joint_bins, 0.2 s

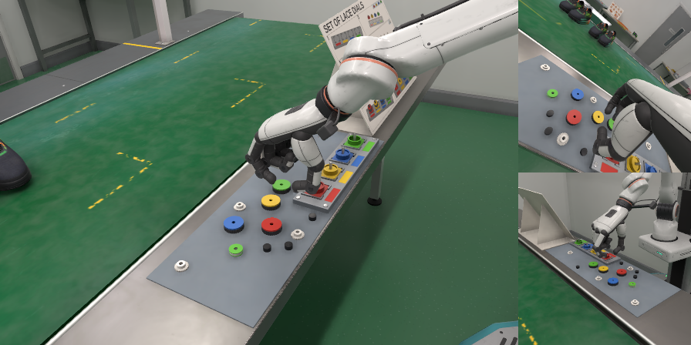R joints -30 11 104 -37 35 32, 628 291 54, 4 0 -100, 99 16 4, 19, tips 24 38 155, 24 95 156, 9 61 105, -14 57 94, -30 56 84. Torso joints 312. Camera 183 839 551, 57 -61 -55, -76 -65 -6

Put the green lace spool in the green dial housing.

112 141 111 114 140 144 35 128 128 128 128 128 128 128 128 128 128 128 128 128 128 128 128
